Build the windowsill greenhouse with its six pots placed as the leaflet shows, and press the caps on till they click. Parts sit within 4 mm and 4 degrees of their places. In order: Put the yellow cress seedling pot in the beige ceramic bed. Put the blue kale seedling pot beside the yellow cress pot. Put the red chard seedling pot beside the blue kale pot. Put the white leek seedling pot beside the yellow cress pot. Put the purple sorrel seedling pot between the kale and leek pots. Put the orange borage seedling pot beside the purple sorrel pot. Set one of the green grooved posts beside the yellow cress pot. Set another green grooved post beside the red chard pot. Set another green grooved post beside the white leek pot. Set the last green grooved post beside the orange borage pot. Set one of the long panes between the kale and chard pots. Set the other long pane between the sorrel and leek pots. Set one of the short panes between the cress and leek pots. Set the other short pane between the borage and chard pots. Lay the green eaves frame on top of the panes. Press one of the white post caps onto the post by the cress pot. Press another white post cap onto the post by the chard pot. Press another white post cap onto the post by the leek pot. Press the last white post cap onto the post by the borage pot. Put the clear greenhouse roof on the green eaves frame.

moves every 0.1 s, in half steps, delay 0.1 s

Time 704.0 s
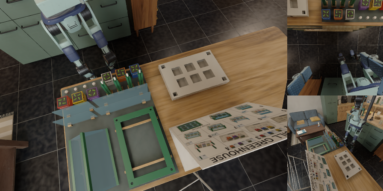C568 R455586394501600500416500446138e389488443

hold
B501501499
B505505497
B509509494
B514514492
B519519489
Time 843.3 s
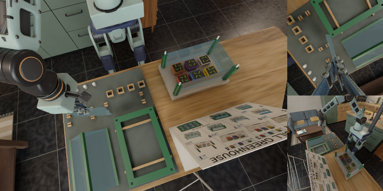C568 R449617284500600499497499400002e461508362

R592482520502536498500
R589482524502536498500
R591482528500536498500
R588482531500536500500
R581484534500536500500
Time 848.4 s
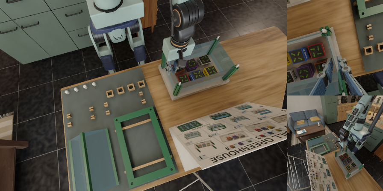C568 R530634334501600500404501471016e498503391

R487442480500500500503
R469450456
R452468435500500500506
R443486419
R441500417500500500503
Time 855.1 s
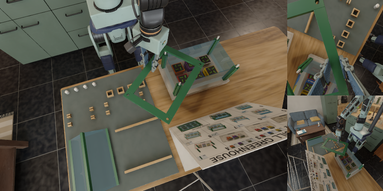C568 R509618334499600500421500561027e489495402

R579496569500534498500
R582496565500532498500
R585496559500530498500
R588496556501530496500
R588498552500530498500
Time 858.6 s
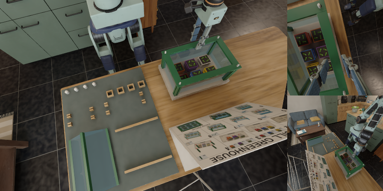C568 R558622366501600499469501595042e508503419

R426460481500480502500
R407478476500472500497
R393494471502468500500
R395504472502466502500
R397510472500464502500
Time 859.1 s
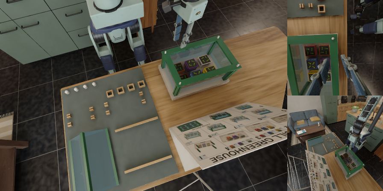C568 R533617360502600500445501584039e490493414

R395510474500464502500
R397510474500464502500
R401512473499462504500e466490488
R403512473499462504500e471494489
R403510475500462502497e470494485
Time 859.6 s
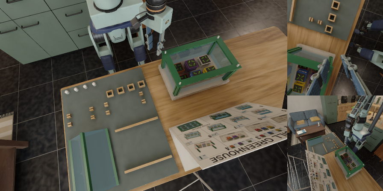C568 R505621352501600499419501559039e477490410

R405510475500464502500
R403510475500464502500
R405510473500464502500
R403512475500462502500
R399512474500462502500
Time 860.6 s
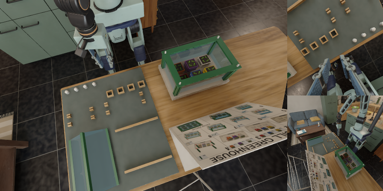C568 R446628337501600499401501489033e466491393

R405538475500470502500e488528427
R413556477500474502500
R432574482500480502500
R459582489498488502500
R483570495498494502500
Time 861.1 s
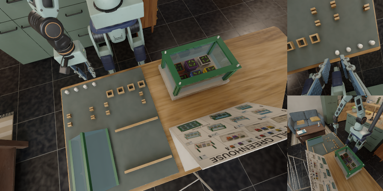C568 R429643332501600500404501472033e459501371

R496550499
R502524500
hold
hold
hold
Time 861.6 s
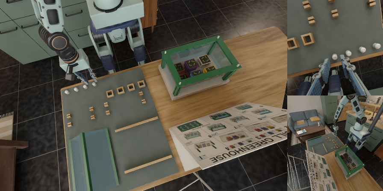C568 R428650332500600499404500471033e457505366

R500512498
R502524498
R502534500
R500536500
R500532500
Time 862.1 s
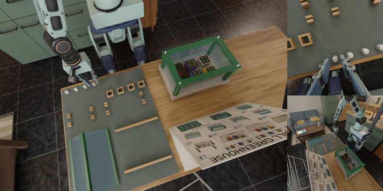C568 R428657332500600499404500471033e455508361

R500524500
R500512500
R500504500
R500500500
R500500500500500498477
hold
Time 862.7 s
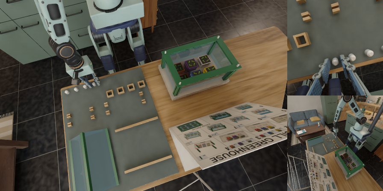C568 R428660332500600499404500471030e452510359

R500500500500500500500
hold
hold
hold
hold
hold
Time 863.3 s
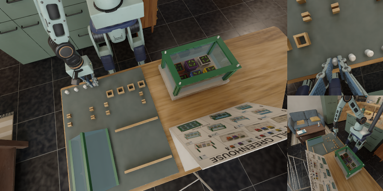C568 R428660332500600499404500471017e452510359

R500480500
R502456500
R516432501
R535420500e556456562
R559422500
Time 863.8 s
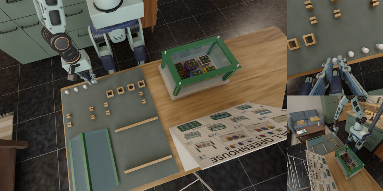C568 R432646332501600499404500471017e460502370

R581434500
R595452500
R602466499
R606474500
R608478500500500500500
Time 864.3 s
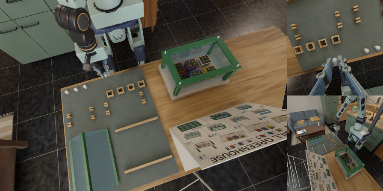C568 R458633332500600499404500471017e473495385

R609480501
R609480501
R606480500
R606478500
R605480502e535504520
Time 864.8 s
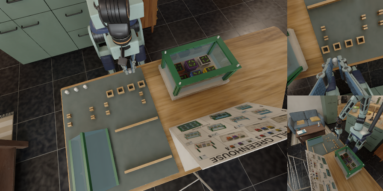C568 R488628333500600500404500471017e482495393

R607480502e537508519
R608480500e536510516
R608480500e536512512
R605480502e537514510
R605480502e537516508
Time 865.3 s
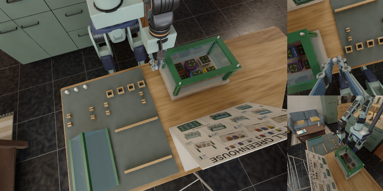C568 R520621333500600500404500471017e493498398

R606480500e540518505
R606480500e542522503
R609480503e542526503
R609480503e542530501
R605482502e543532499
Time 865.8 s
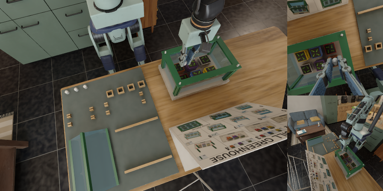C568 R547616334499600500404499471017e505505398

R608480500e545536496
R608480500e546542492
R608480500e544546489
R608482500e545554485
R606486500501500496500e546562480
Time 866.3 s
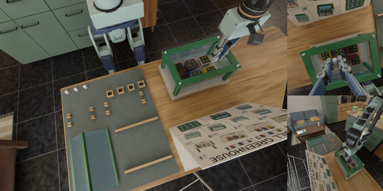C568 R576610334499600500404499471017e519518395

R608496500
R602508499
R579530499
R553546499
R529548499
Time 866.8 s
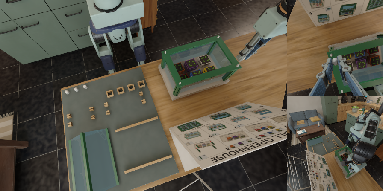C568 R600615334500600500404500471017e530541387

R511542498
R502522498
R500508500
hold
hold
R498508498
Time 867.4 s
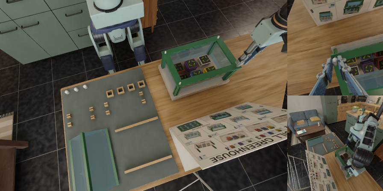C568 R601620334501600500404501471017e531543387

R496518497498500500500
R498524500
R500522500
R500522500
R500524500
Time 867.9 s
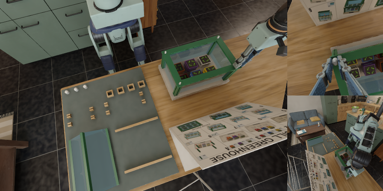C568 R601624334502600499404501471017e531543387

R500524500
hold
R498512500
R498504500
R500498500
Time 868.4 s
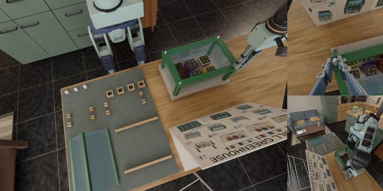C568 R601625334502600499404501471017e531543387

R500490500
hold
hold
hold
R500500500
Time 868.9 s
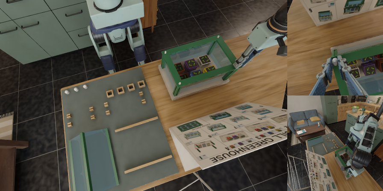C568 R601624334501600499404501471017e531543387

R498504502500500500513
R498504502
hold
hold
hold
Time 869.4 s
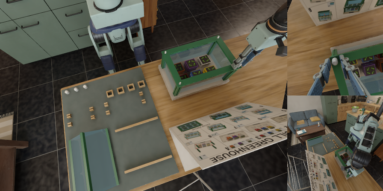C568 R601624334501600499404501471030e531543387

hold
R500482500
R496462499
R476450498
R452450498
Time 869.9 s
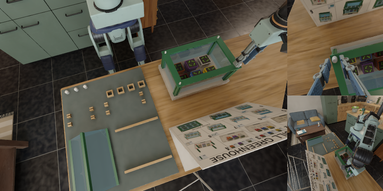C568 R599618334501600499404501471030e529538388

R423462497
R403478497
R395496498e456426531
R393506498
R393510498
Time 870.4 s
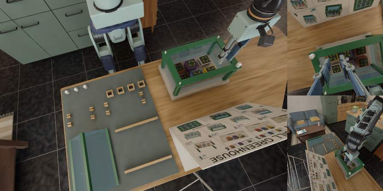C568 R573613333502600499404502471030e517516396

R393508496
R393510496
R391512497501500504500
R393512498
R393510496
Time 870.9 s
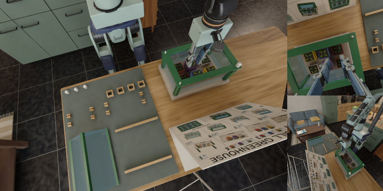C568 R544616332501600499404501471030e503504398

R393510498
R393510498e459476503
R393512496e461480501
R395512496e460482497
R393512496e460482495
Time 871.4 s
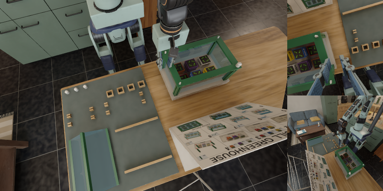C568 R514620331501600499404501471030e490497397

R395510498e463484494
R395510498
R393512498
R393512496
R395510496
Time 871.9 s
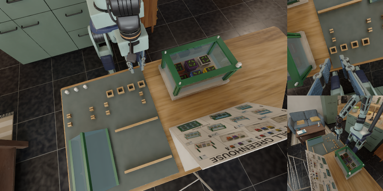C568 R485623331501600499404501471030e479493395

R395510496
R395512496
R393512498
R393512498e478506474
R395512498
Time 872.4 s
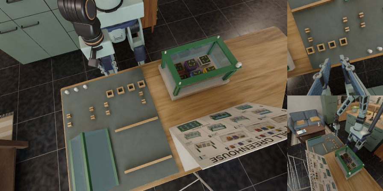C568 R455626330501600499404501471030e471493389

R395512496
R395516496
R395522498
R403536497
R413550497
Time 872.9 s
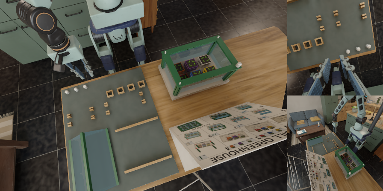C568 R427632329501600499404501471030e461498377

R435566499
R455576500e470544436
R480566501
R496544499
R500522500
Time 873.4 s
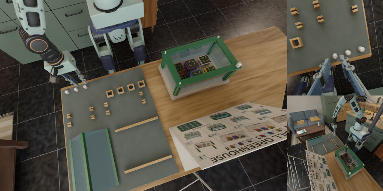C568 R416650328500600499404500471030e453508362

R500506500
hold
hold
R502512500
R502524500
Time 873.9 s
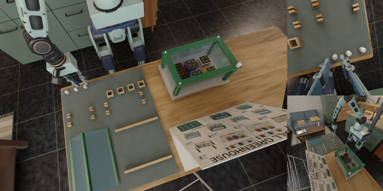C568 R417651328500600499404500471030e453508361

R500532500
R500536498
R500532500
R500524500
R500512500500500500500
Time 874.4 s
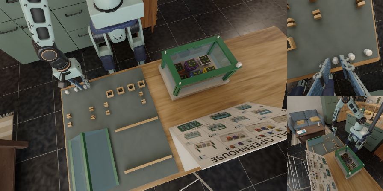C568 R416659328500600499404500471030e449513356

hold
hold
R500498500500500500479
hold
hold
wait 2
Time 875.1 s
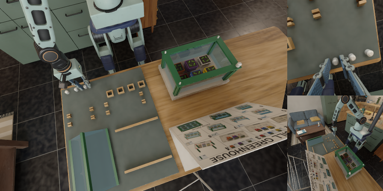C568 R417660328500600499404500471030e449514356

hold
hold
hold
hold
hold
R500482500
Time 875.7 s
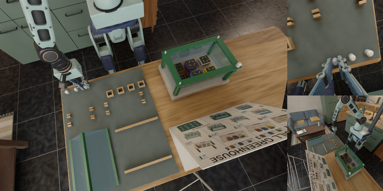C568 R417660328500600499404500471017e449514356

R502460498
R517436497
R535422496
R560424494
R579440491
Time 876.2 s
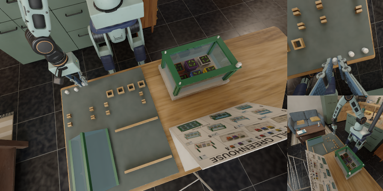C568 R422645327500600499404500471017e459503368

R591454487
R598464486e558484538
R600474487
R602478487
R604478487
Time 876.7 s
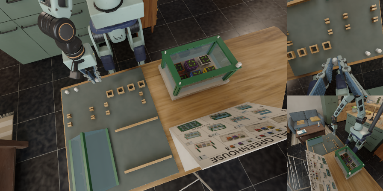C568 R451633324500600500404500471017e474499379

R601478489
R600478487
R604478486
R602480487
R599480489
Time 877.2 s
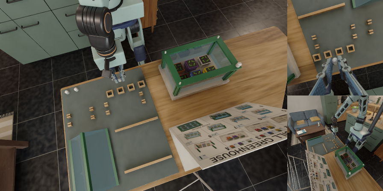C568 R476627321500600500404500471017e484498386

R602478487e540510517
R602478487
R604478487
R604478487
R602480487
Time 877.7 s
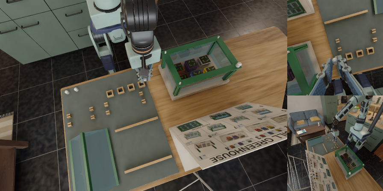C568 R507621317500600500404500471017e494502389

R602480487
R599484489
R591488489498500498500
R573496490e535524498
R550506494
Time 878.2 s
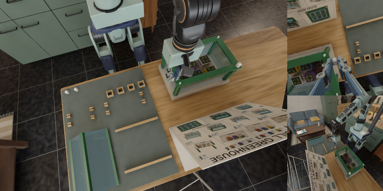C568 R531617315500600500404500471017e505509388

R523518498
R506522499
R500516500
hold
hold
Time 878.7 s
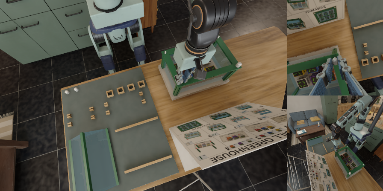C568 R536620314501600500404501471017e507511387

hold
R500508500
R500518500
R498524498
R498524498
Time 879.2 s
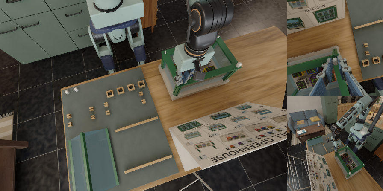C568 R536624314501600500404501471017e508513386

R500522500
R500524502
R500524502
hold
R500510502
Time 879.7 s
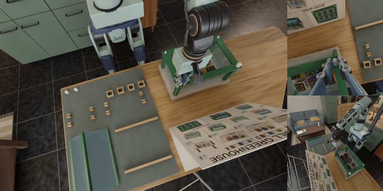C568 R536625314501600499404501471017e508513385

R500504502
R500496502
R500490502
R500488500
hold
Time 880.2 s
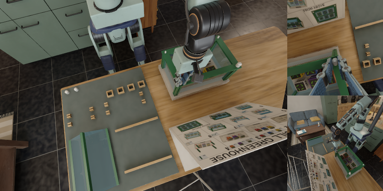C568 R536624314501600499404501471017e508513386

R500496500
hold
hold
R500502500
R500506500500500500513
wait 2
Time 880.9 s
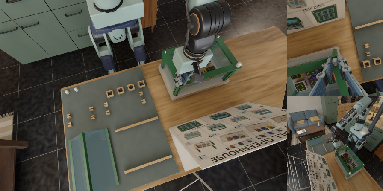C568 R536625314501600499404501471023e508513386

hold
hold
hold
R500484500
R496468501
R481464507
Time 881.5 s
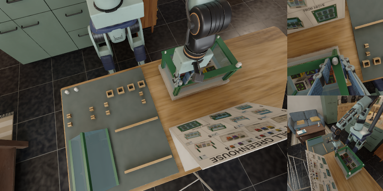C568 R536622314501600499404501471030e507511387

R459470513
R433482521
R410492525
R402502526e458466519
R401508523
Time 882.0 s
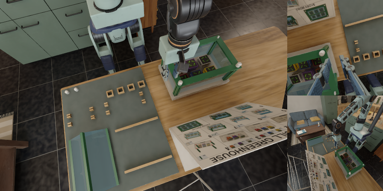C568 R519617319501600499404501471030e496501392

R401510523
R397512521
R397512519
R398512517
R396510515
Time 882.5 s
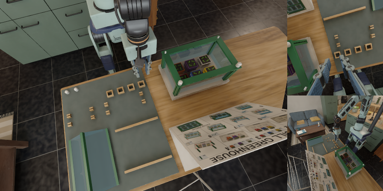C568 R491620325502600499404501471030e483495393

R394512512
R399512511
R397512509e476500488
R398512505
R398512505
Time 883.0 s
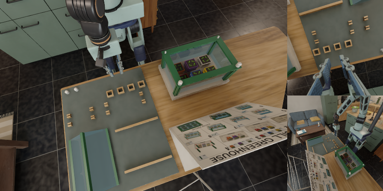C568 R462624328502600499404501471030e474494390

R394512502
R394512500
R397512496
R395514494
R400516493
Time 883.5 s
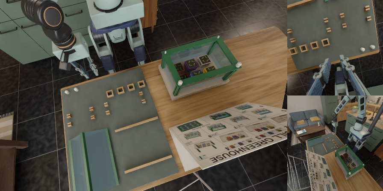C568 R433627327502600499404501471030e464496380

R400524493e468526448
R406538492
R417552490
R437568491500500502500
R458576495
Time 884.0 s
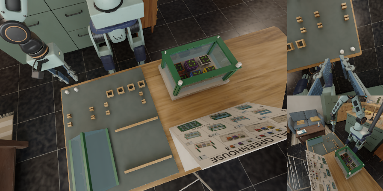C568 R408637325501600499404501471030e452506364

R482564499
R496544499
R502522500
hold
hold
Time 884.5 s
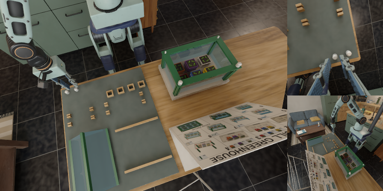C568 R404650325500600499404500471030e448512358

hold
R500510498
R500524498
R500534500
R500536500
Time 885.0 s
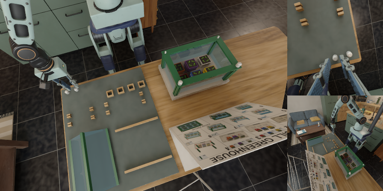C568 R404653324500600499404500471030e446515356

R502532500
R500522500
R500512500
hold
hold
